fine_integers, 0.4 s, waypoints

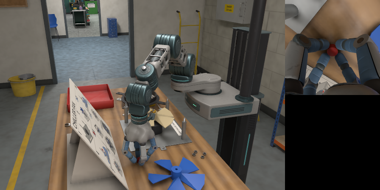R 542 399 17, 0 0 -100, 0 100 0, 24, tips 0 -22 157, 22 0 157, 0 21 157, -21 0 157. Base. Camera 723 1159 597, -23 -90 -38, -97 25 -1
54208,39935,1732,-10,-31407,40,2376,0,-2188,15652,2156,0,15694,0,2088,15687,-2133,0,15666,0,0,0

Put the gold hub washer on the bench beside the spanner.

53414,38403,10451,-10,-31410,39,2758,0,-2407,15753,2369,0,15698,0,2373,15691,-2364,0,15767,4,1,3
